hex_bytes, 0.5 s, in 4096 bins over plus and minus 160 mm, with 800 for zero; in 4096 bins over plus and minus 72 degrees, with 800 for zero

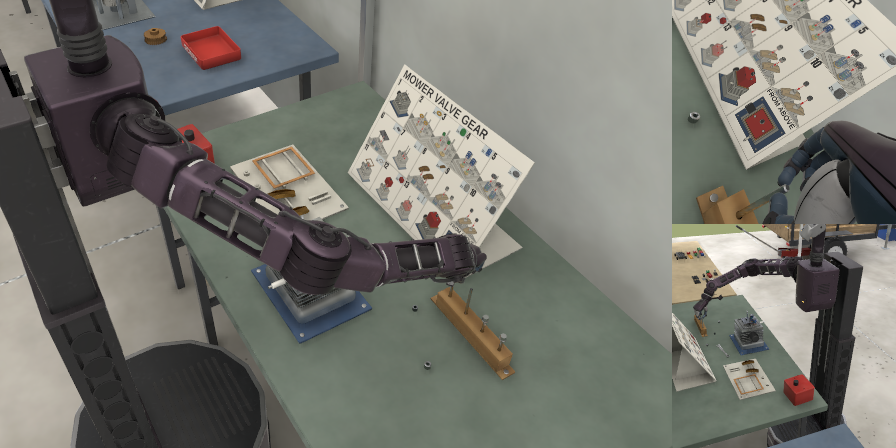R 243 982 854, 4 100 7, 49 -8 87, 3, tips 15 27 90, 16 47 92, 5 37 54, -8 35 49, -18 35 44. Base. Camera 1080, 1 70 71, 100 -1 0

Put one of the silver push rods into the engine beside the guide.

800800800800800800E0C8007FE7FE7F38447FC8007F68698027F284F8007E7835800800800
